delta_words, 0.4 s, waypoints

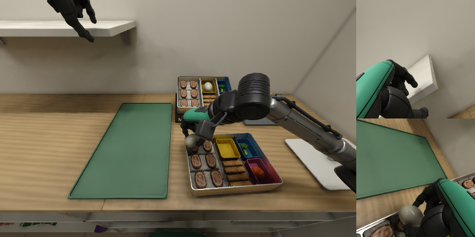R 46 307 241, 0 100 -1, -68 1 73, 20, tips 15 21 124, 15 69 125, 6 44 67, -10 41 60, -22 40 55. L -220 34 379, -1 81 59, 1 59 -81, 26, tips 15 -19 125, 15 -75 125, 7 -43 74, -10 -41 66, -21 -39 60. Base. Head 0 34. Camera 399, 0 68 74, 100 0 0

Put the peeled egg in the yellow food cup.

R right 1 near 1 tipaway 0 close 15t500506499i500495499r500500500l501500501 L right 1 tipaway 0 open 1t500500500i500500500m500500500r500500499l500500500 B502406500 E500500
